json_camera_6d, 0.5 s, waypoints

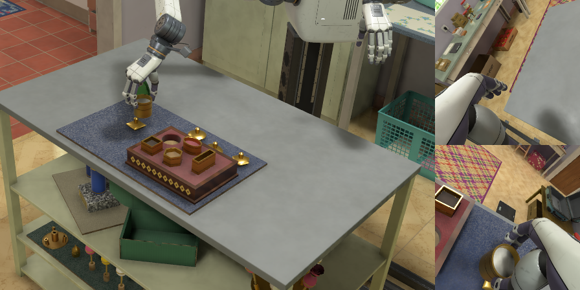R -220 -131 1930, -7 83 55, -76 31 -57, 47, tips 15 15 124, 24 77 126, 6 76 125, -10 41 57, -21 40 52. L 437 -275 1933, -7 83 55, -17 -55 82, 96, tips 15 12 123, 21 -106 124, 4 -106 125, -13 -107 122, -28 -104 102. Base. Camera 1087, 7 -83 -55
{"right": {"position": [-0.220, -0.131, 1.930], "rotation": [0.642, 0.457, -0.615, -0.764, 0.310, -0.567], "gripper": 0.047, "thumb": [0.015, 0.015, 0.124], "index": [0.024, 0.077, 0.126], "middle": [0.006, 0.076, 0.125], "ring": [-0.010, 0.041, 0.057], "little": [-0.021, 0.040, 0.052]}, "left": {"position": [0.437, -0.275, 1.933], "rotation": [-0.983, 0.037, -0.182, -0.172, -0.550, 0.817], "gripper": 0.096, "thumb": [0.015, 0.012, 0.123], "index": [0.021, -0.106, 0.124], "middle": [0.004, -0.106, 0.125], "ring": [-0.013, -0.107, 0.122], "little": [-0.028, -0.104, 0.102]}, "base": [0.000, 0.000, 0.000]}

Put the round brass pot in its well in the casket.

{"right": {"position": [-0.143, -0.083, 1.869], "rotation": [0.570, 0.484, -0.664, -0.819, 0.267, -0.508], "gripper": 0.033, "thumb": [0.016, 0.033, 0.121], "index": [0.023, 0.066, 0.124], "middle": [0.006, 0.067, 0.122], "ring": [-0.011, 0.044, 0.055], "little": [-0.022, 0.042, 0.051]}, "left": {"position": [0.437, -0.275, 1.933], "rotation": [-0.983, 0.036, -0.182, -0.172, -0.551, 0.817], "gripper": 0.096, "thumb": [0.015, 0.012, 0.123], "index": [0.021, -0.106, 0.124], "middle": [0.004, -0.106, 0.125], "ring": [-0.013, -0.107, 0.122], "little": [-0.028, -0.104, 0.102]}, "base": [0.000, 0.000, 0.001]}
